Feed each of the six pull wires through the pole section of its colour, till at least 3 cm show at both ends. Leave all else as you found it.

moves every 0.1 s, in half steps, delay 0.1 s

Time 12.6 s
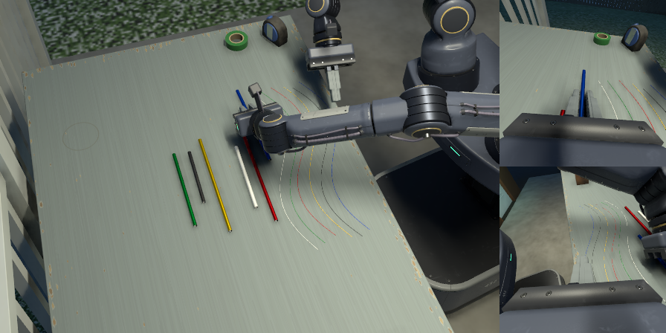C554 R548783507513557419401500484000e583691587 L494797515471553580594500535012e586742462

L504502500498500500497
hold
L504502500498500500497
hold
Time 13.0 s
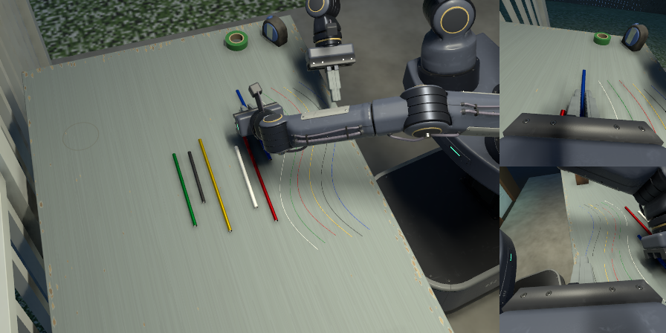C554 R549783507513557419401500484000e583691587 L494797515470553580594500535008e586742462

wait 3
L504498498
L507474491
L514452480500500500500
L531450456500496500500
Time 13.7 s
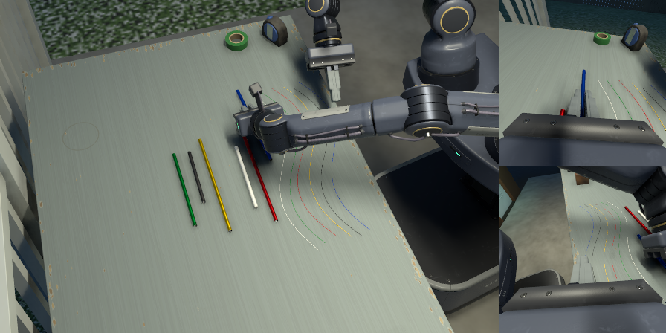C554 R548783507513557419401500484000e583691587 L494795514470553579594500535008e586740462

L553470434500494500500
L567486416500492500500
R502500496502500500500 L573496410500492500500
R504502479508496503500 L575500409500492500500
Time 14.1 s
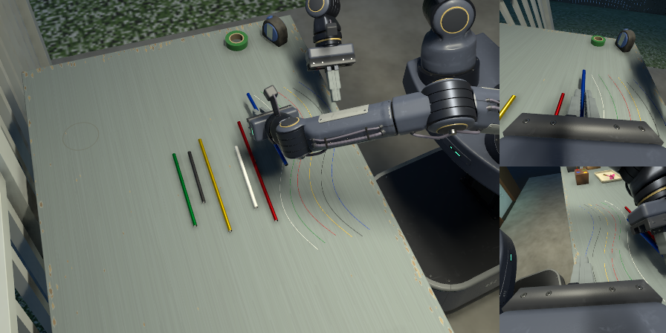C554 R549783507513557419401500484000e583691587 L503788502467553578592500539008e595726451

R506504459515492508500 L575500409500492500500
R509506437523488512500 L574500407500492498500
R510508424528486513500 L574500407500494498500e557466452
R509510421530484513500 L573500410500494500500e556470458
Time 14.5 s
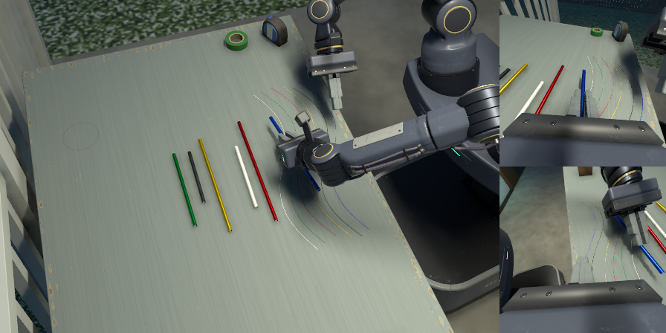C554 R549784499514565426402497479000e581691583 L518789483462553576589500545008e607716437

R510510422530484515500 L573500412500492500500
R510508422530484515500 L575500409500492500500
R509508421530484515509 L576500407500492500500
R507508421532484515500 L574500407500492500500
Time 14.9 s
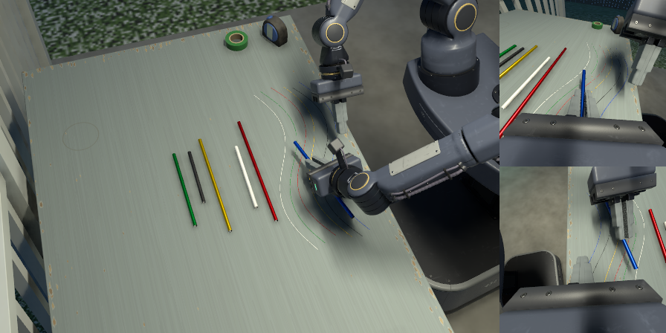C554 R551787483515581443406494467000e578690567 L533789464458553574587500550008e620710428

R508508423530484515500 L573500412500492498500
R508508423530484513500 L573500412500492498500
R507508421530484513500 L575500409500492500500
R508506423530484515500 L571500412500492500500
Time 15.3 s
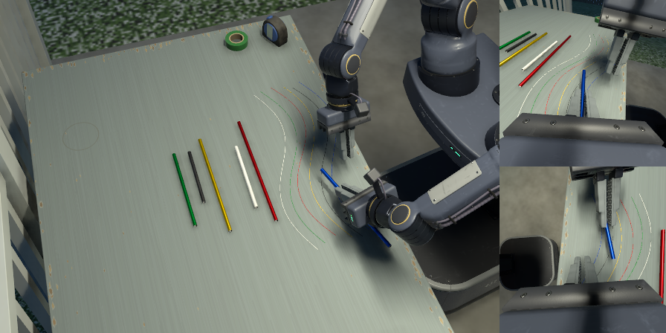C554 R552789466512593464411494454008e579692545 L548789445453553571583500555008e632706422

R508506423530484515500 L573500412500492500500
R506506425530484515500 L573500412500492500500
R504506425530484513500 L573500412500492500500
R505510431523486512500 L569506414500494498500
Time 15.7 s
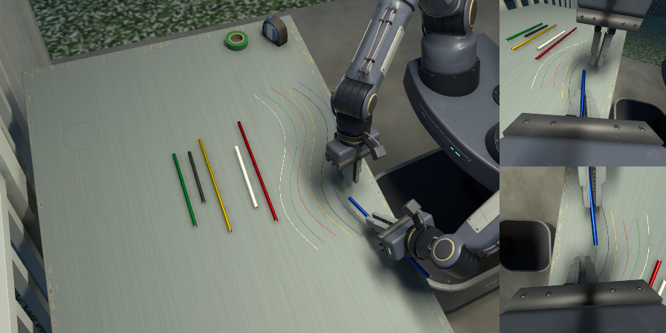C554 R553790450506599486418497443008e583700522 L563789426449553568580500560008e642705417

R504518443517490508500 L562512425500494500500
R503524455509494505500 L548520442
R502526468 L532524464
R500516484 L516516484
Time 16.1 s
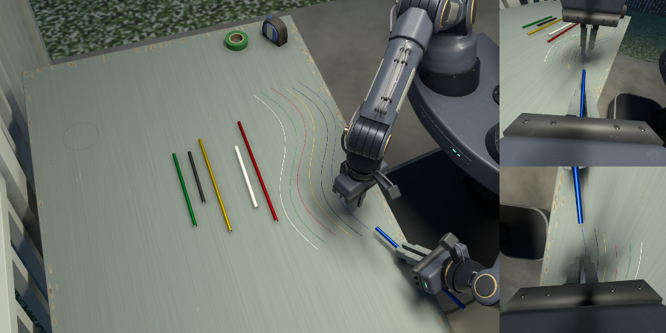C554 R554794437500600500423500437008e586713506 L576792410446553565577500564008e648707413

hold
hold
hold
hold
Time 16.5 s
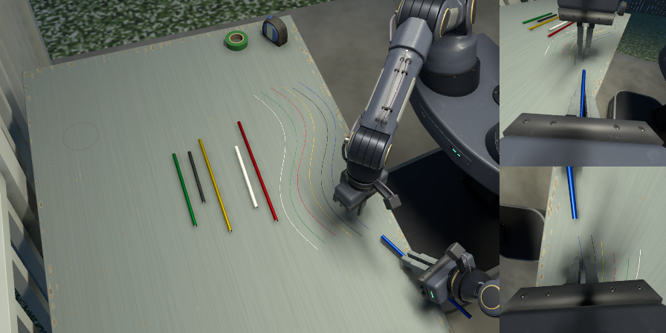C554 R554796435500600500423500437008e586716504 L578794408446553566577500564008e648709412

hold
R500498504 L498498504
L497498506
R500498504
R500498504
hold
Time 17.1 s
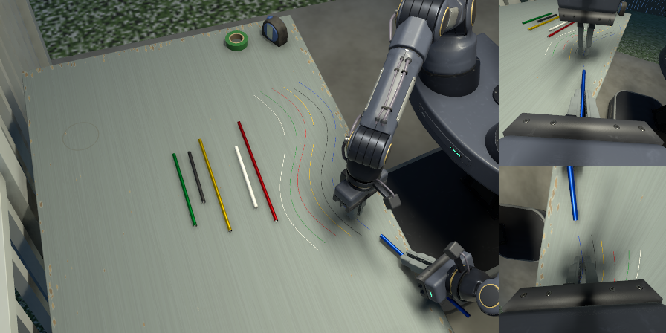C554 R554796435500600500423500437008e586715504 L578794408446553565577500564008e648709412

hold
R502504502500498500500
R504512502
R504516502500498500500
R502514502
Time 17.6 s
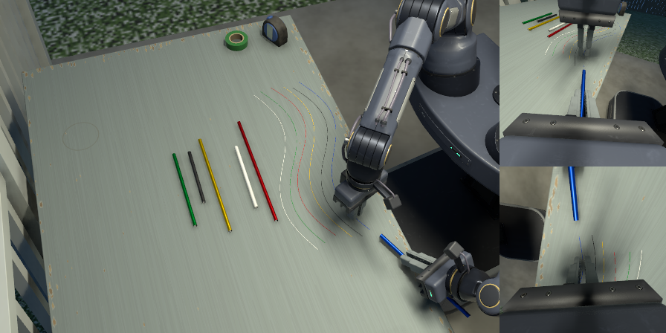C554 R554797435500600500423500436008e586716504 L578794408446553566577500564008e648709412

R500508502
hold
R500500502500500500497
hold
hold
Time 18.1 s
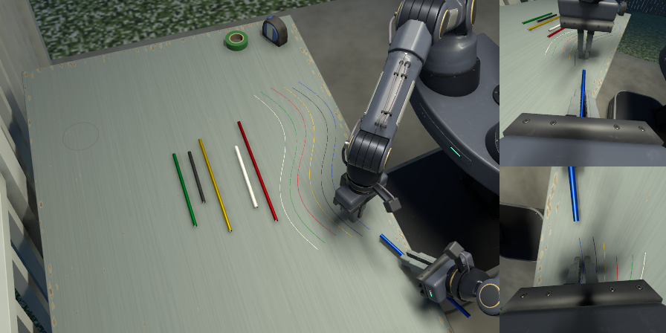C554 R554799435500600500424500435008e586716503 L578794408446553565577500564008e648709412

hold
hold
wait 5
R502494504 L497500508
R502488504 L494502515500498500500
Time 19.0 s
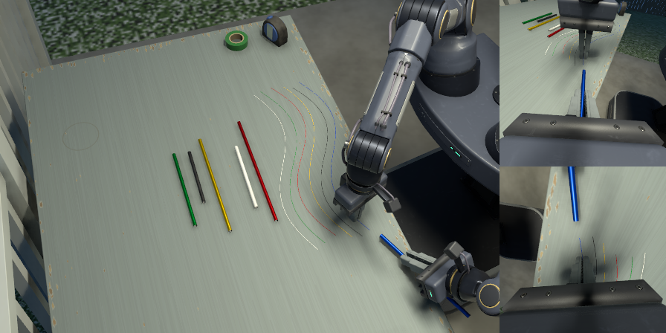C554 R554799435500600500424500436001e586716503 L578794408446553566577500564008e648709412

R504484504 L492504517
R506486503 L494504517
R506490503
hold
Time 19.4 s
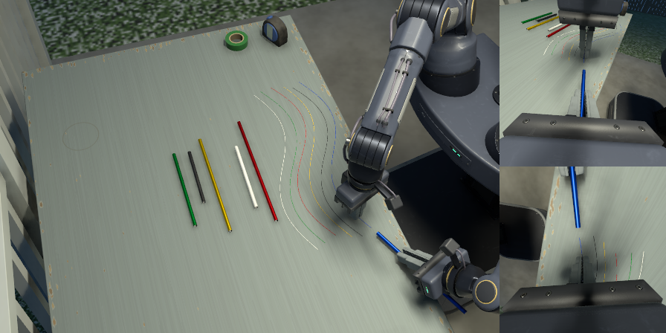C554 R555797435500600500424500435001e587715504 L576796411445553565577500564008e647709412

L500498502
hold
L500498504
L499498508
L495498511
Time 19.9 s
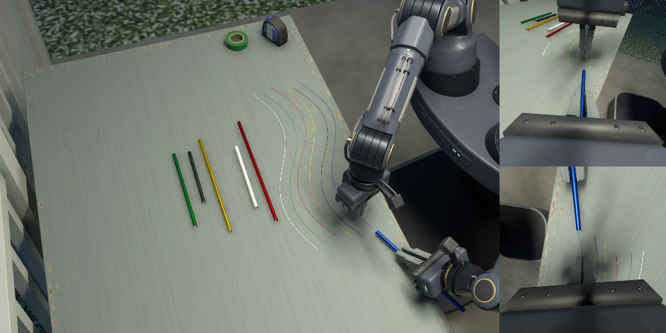C554 R555797435500600500424500436001e587715504 L576796411445553565577500564008e647708412

L490498515
R500498502500500500507 L488498517
L484498522
L479498524
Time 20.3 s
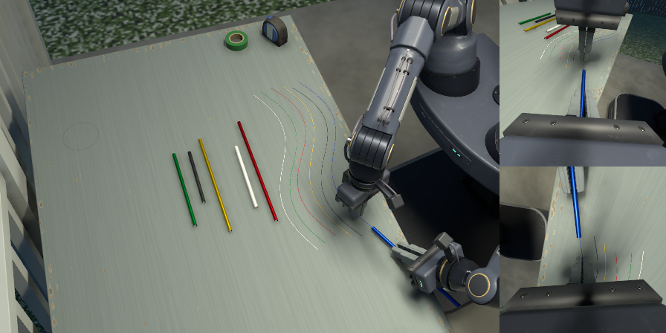C554 R555796435500600500424500436001e587715504 L574796414445553565577500564008e646708413

L475498531
L475498531
L484498522
hold
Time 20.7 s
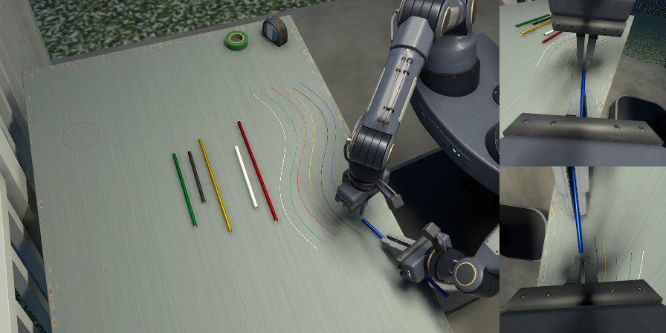C554 R555797435500600500424500436007e587715504 L569796420445553565577500564008e644708414

L500498502500498500500
R500498504
R499490506
R495480513498500500500
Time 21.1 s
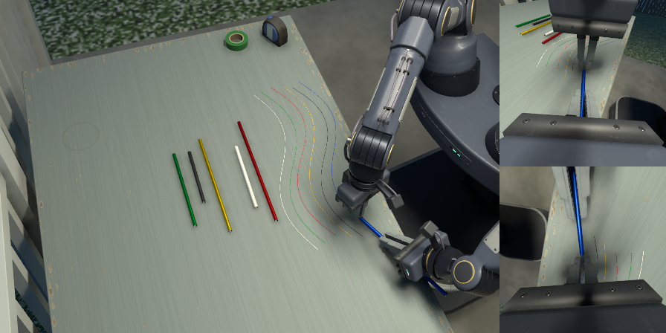C554 R555796435500600500424500435007e587715504 L568796420445553565576500565008e644707414

R489476527494502499500
R483478546489506495500 L500498504
R487488562481512492500 L497498508498498500500
R494494573475516489500 L496498515498494500500
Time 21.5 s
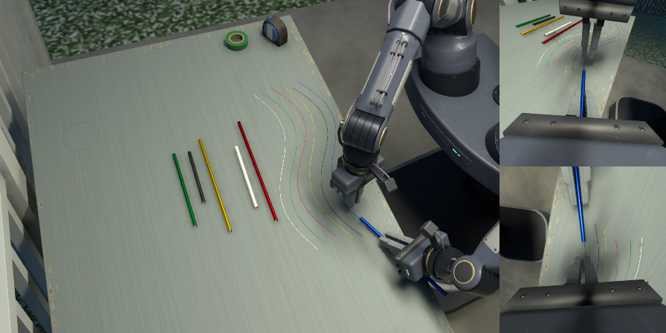C554 R552792442502600495422498438007e585709510 L568796420445553565576500565008e644707414

R499498581470518487500 L496496519500494500500
R497498583468518485497 L494498519500494500500
R497498583468518485500 L494498517500492500500
R497498581468518485500 L494498515500492500500
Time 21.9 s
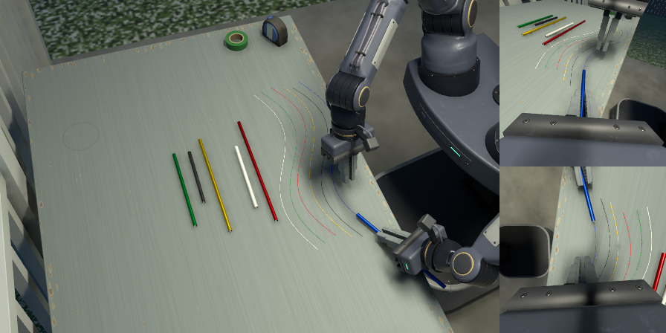C554 R552792458509596473414494449005e581697530 L567796423442553562573500568008e645706415

R497496581470518487500 L497498510
R495496581470518487500e474492613
R495496583468518485500e474500615
R495498583468518485500e480506613
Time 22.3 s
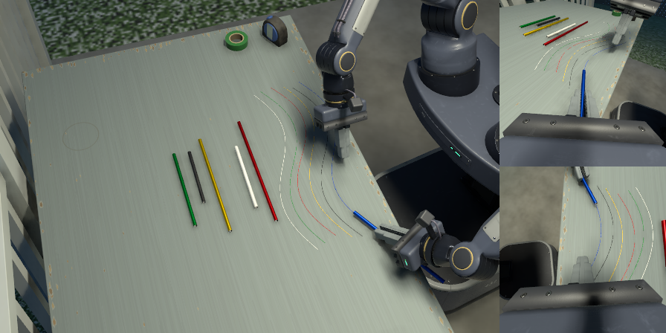C554 R551792474513587452408492462000e576692553 L566796425440553560571500570008e645705416

R495496581468518485500
R495496579470518485500
R493496583470518485500
R493496583470516487500
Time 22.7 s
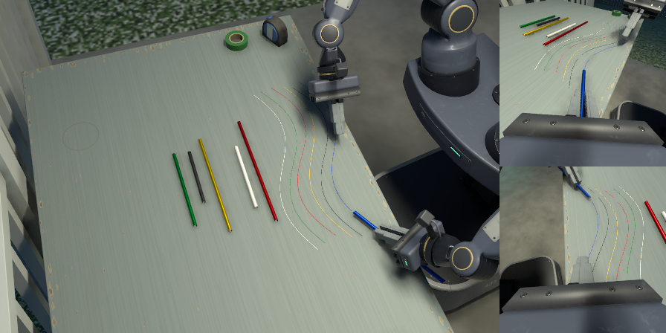C554 R550791491513572432403495476000e574694575 L566795425440553561571500570008e645705416

R494498575473514489500
R495504567477512490500
R496514555487508493500
R497522543
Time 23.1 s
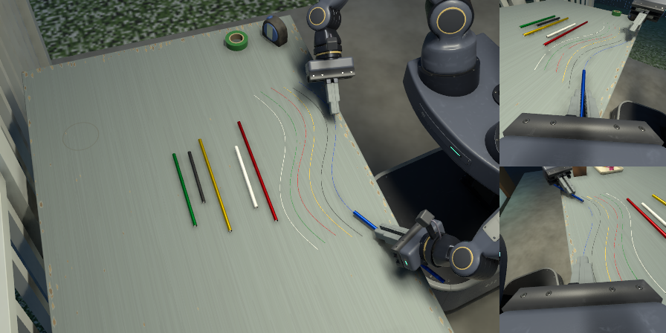C554 R548791506510558419401499487000e575697591 L566795425440553560571500570008e645705416

R500516522
hold
R502500502
hold
hold
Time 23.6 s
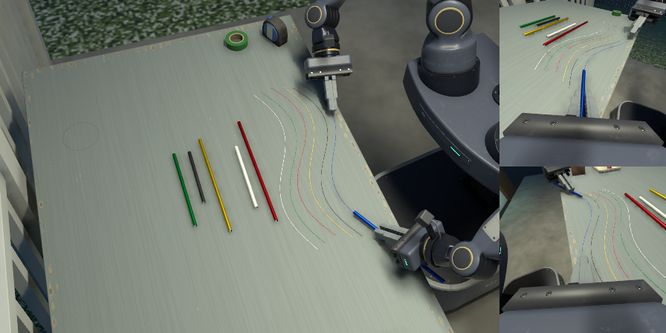C554 R548794510510557419401500487000e575699594 L566796425440553560571500570008e645705416

hold
R502500500
hold
R502500500
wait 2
R502506500
R502512502
R502514502
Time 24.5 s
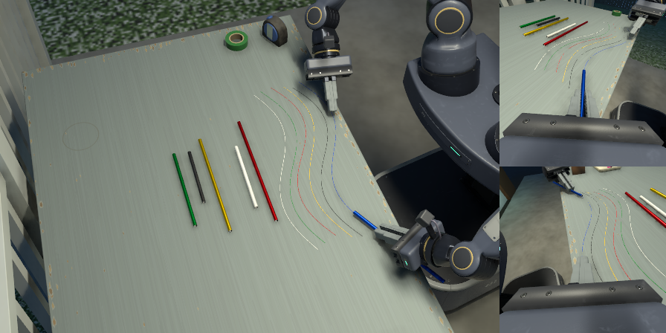C554 R548795509511557419401500487000e574699594 L566795425440553560571500570008e645705416

R502512502 L500498504
L486494522496506496500
L469490544491512493500
L456490557491524493500
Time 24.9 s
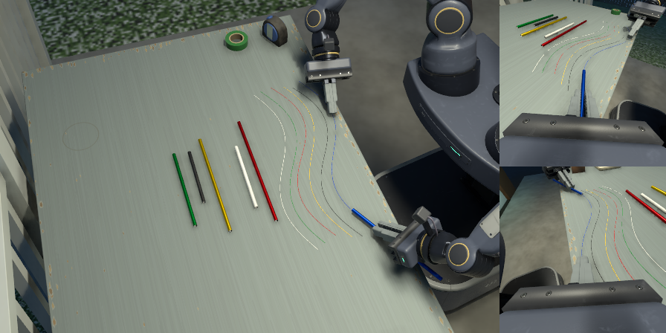C554 R548797510510557419401500487000e572701594 L564795428443555561573500568008e644705417

L456492555493532495500
L463496546498538496500
L468496540500540500500
L473498533500540500500
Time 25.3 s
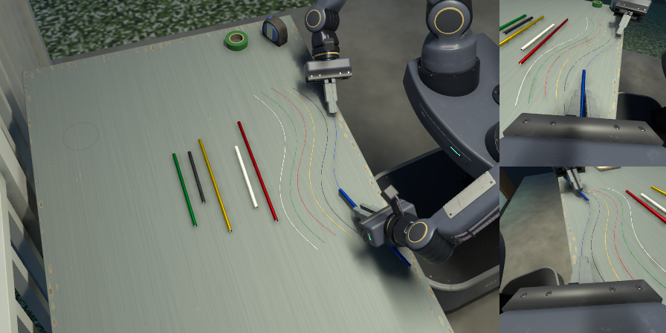C554 R548797510510557418401500487000e572701594 L555794438461559570587500549008e634706420

L475498531500538500500
L475498533500540500500
L477500533502540502500
L478500537502540502500
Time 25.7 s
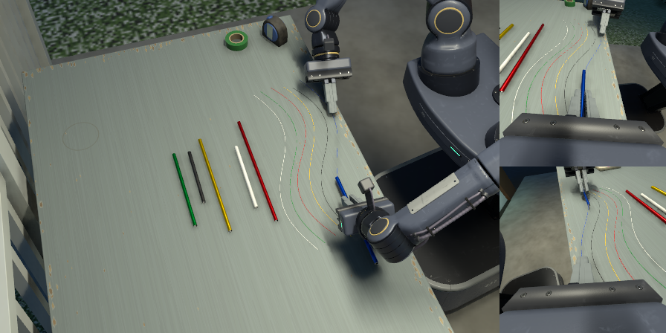C554 R548797510510557418401500487000e572701594 L550794445482559579597500522008e623714421

L480500540504538502500
L484502554506538501500
L489504568506536499500
L500504589506526499500
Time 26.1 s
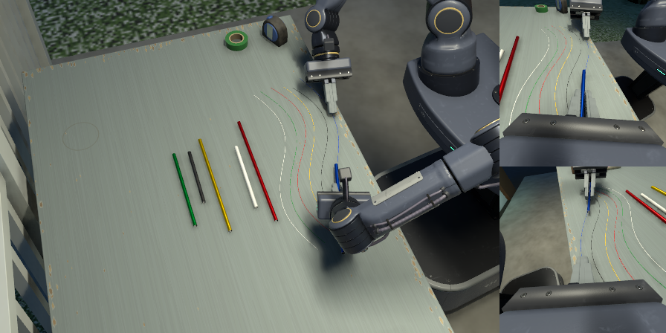C554 R548797510510557418401500487000e572701594 L546794454504556583600500495008e611723424

L511502601506512499500
L522500608504494502500
L525498598502480500500
L521498578500476500500
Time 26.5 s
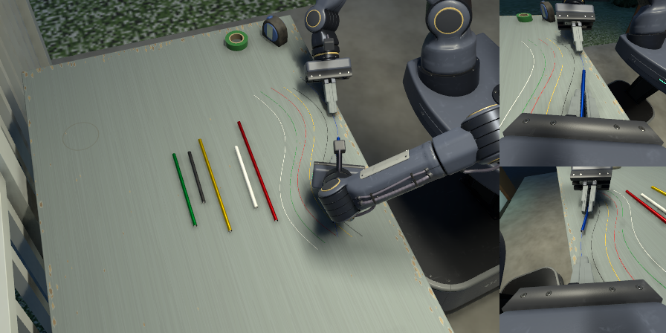C554 R548797510511557418401500487000e572701594 L548795475508553584600500490008e608721430

L514502559500480500500
L508506539500486500500
L505510530500490500504
L502506516
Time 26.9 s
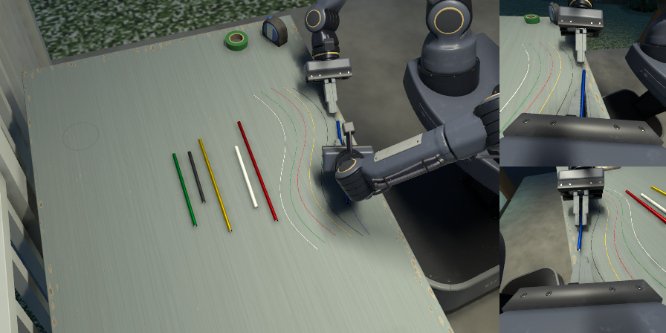C554 R548797510510557418401500487000e572701594 L551796487498553585600500503008e612714432

L501502506
hold
hold
hold
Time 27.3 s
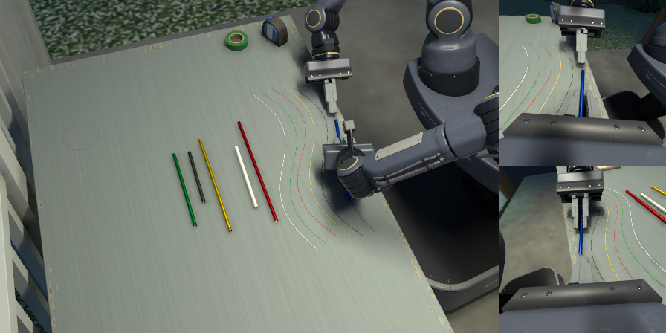C554 R548797510510557418401500487000e572701594 L551797488497553585600500504011e612714432

hold
R498486498500500500526 L500474498
R492470497 L497452494500498500505
R464468486500504502500 L488448479498492500500
R435480475500510500500 L478466460498484500500
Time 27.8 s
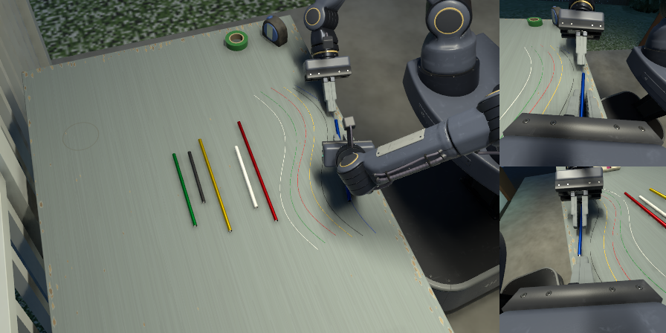C554 R547794509511557418401500487000e574699594 L550792488496553585600500505012e614711433

R410490466498512500500 L466480445496478500500
R401494463496514500500 L461488438496476498500
R397494463496514500500 L461492438496476498500
R395492461496516500500 L459492438496478500500
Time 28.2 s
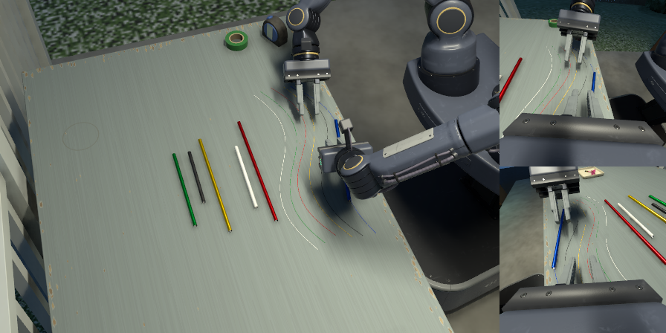C554 R530792503504556417400500495026e568703589 L544787478485555582598500518016e617709432

R393492461498516502500 L461490438496478500500
R393492461498516502500 L461490438496476498500
R395492461496516502500 L468492445496478498500
R395492463496516500500 L473494457498484500500
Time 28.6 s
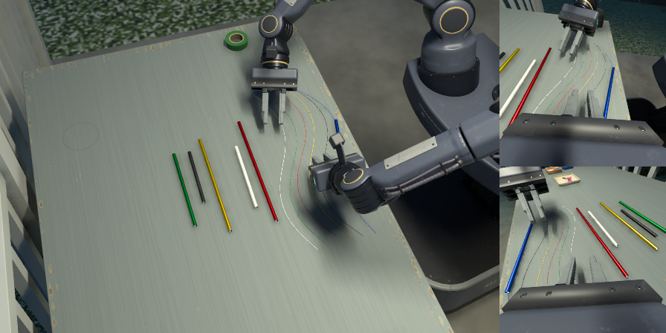C554 R508791495495555416400500505026e559709582 L535785465472558577594500534016e617710430

R395492463496516500500 L485496475498490500500
R393492461498516502500
R393492461498516502500
R393492463496516502500 L502498500
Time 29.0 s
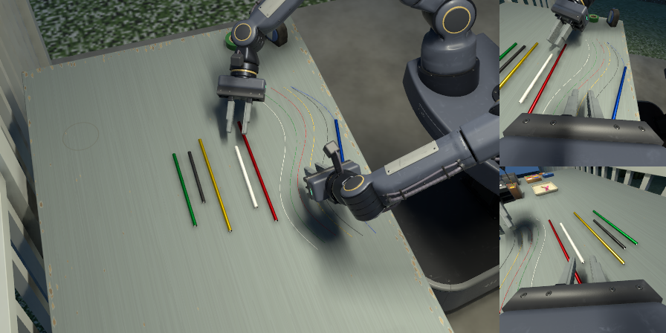C554 R488790488488553416401500514026e551718572 L531785459467559573591500542016e617710430

R391492464496516500500 L502498500
R395494463496516500500
R406496466496514502500
R419500473498512502500
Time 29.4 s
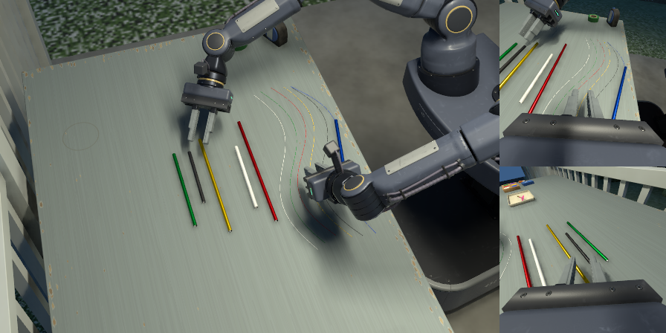C554 R463788479478551417403501526026e544731558 L531785459466559573591500542016e617710430

R448510482498508502500
R477526490
R496524498
R500510502
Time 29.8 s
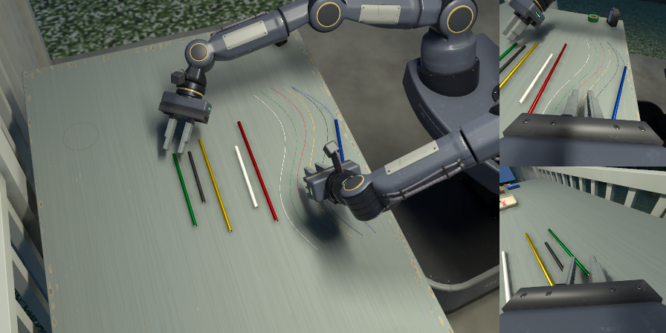C554 R451791475473550418405500531026e540747549 L531785459466559573591500542016e617710430

R502500502500502500500
hold
hold
hold
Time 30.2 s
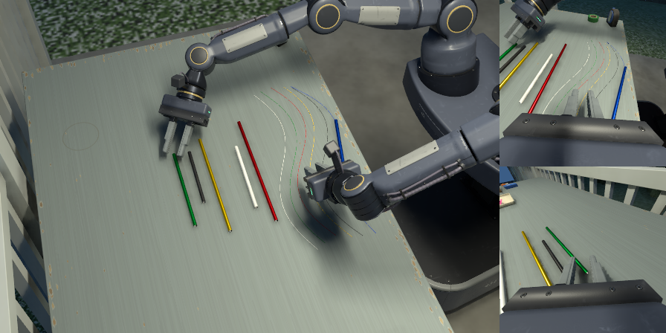C554 R451793475472550418405500532026e540748549 L531785459466559573591500542016e618710430

hold
hold
R504496502
hold
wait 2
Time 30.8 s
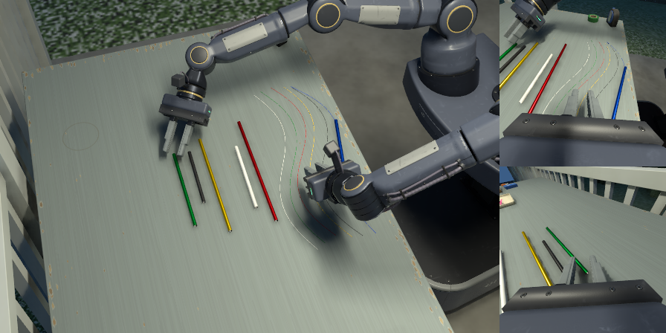C554 R451792475472550418405500532026e540747549 L531785459466559573591500542016e617710430

R504508502
R504518502
R504522502
R502518502
R502510502
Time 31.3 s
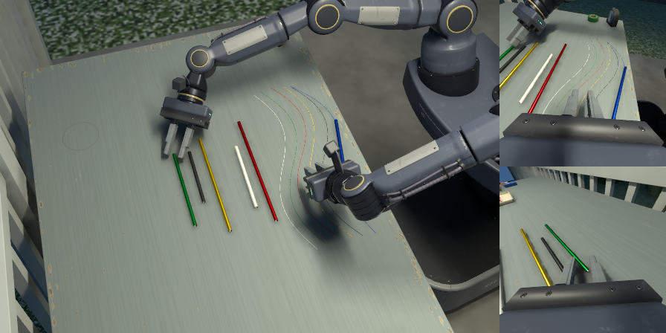C554 R451796475472550418405500532026e540749549 L531785459466559573591500542016e617710430

hold
hold
R504498502500500500497
hold
hold
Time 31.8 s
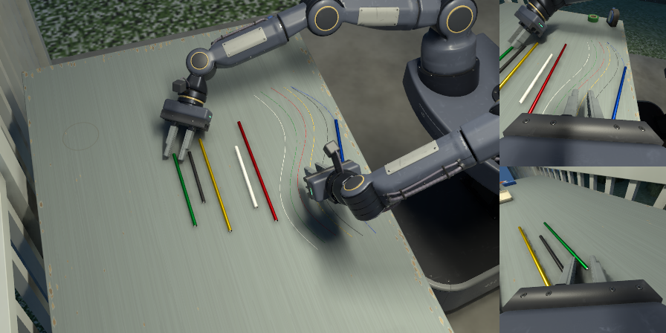C554 R451797475472550418405500532026e540750549 L531785459466559573591500542016e617710430

hold
R502498500500500500497
hold
R504498500500500500497
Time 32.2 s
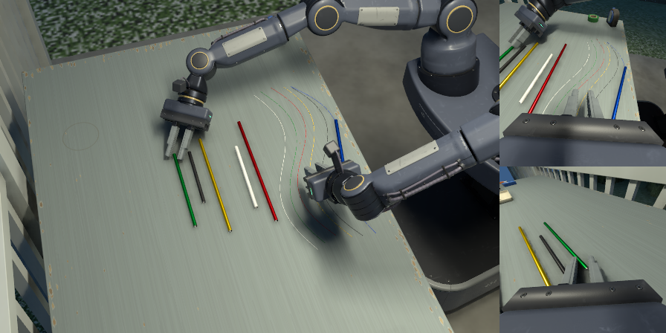C554 R451797475472550418405500532020e540750549 L531785459466559573591500542016e617710430

R504498502
R504498502500500500497
hold
R502498500500500500497
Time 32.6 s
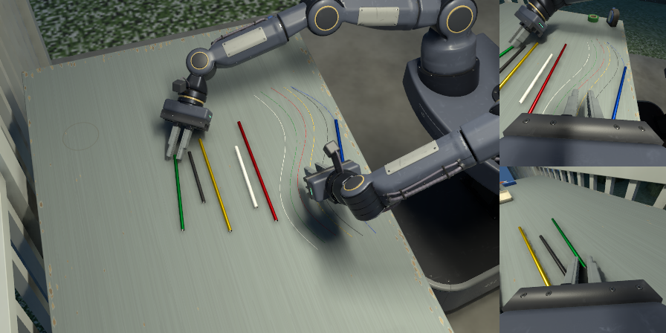C554 R451797475472550418405500532014e540749549 L531785459466559573591500542016e617710430

hold
R504498500500500500497
R504498502
hold
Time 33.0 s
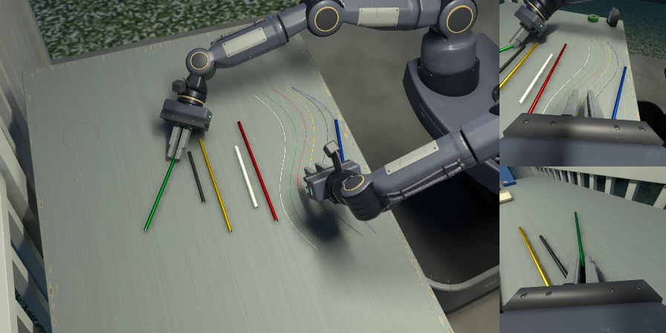C554 R451797475473550418405500532009e540750549 L531785459466559573591500542016e617710430

hold
R502498502500500500497
R502498502500500500507
hold
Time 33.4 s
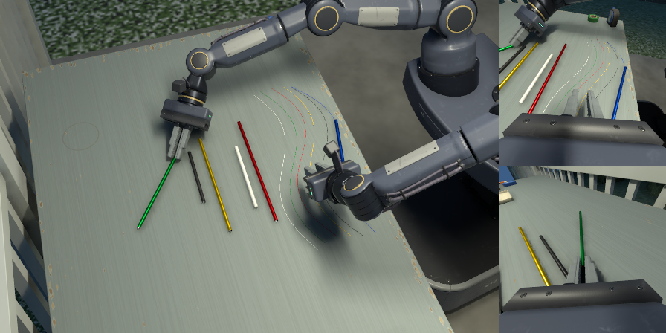C554 R451797475473550418405500532008e540750549 L531785459466559573591500542016e617710430

hold
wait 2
R504484500
R504472500
R504464500
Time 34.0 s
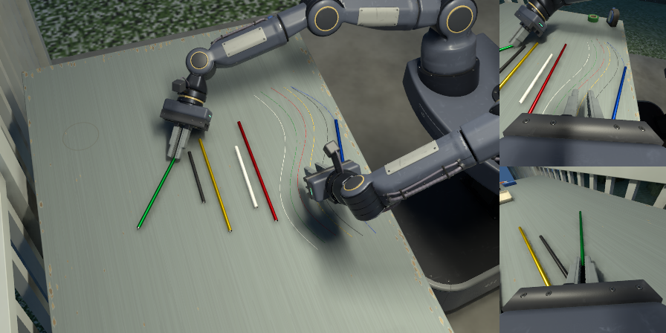C554 R451796475473550418405501532008e540749549 L531785459466559573591500542016e617710430

R502468502
R504478502
R504490500
hold
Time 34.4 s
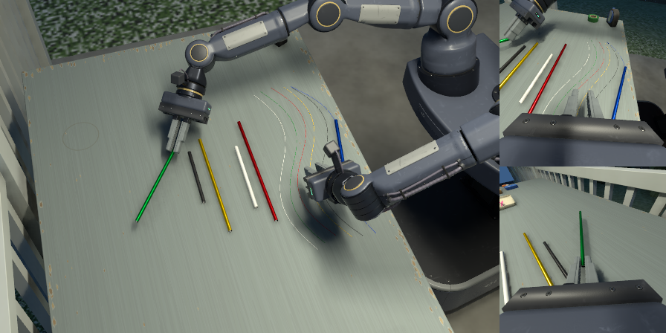C554 R451791475473550418405500532008e541746549 L531785459466559573591500542016e617710430

hold
R521498506500488502500
R542498512500476502500
R556498518500468500500
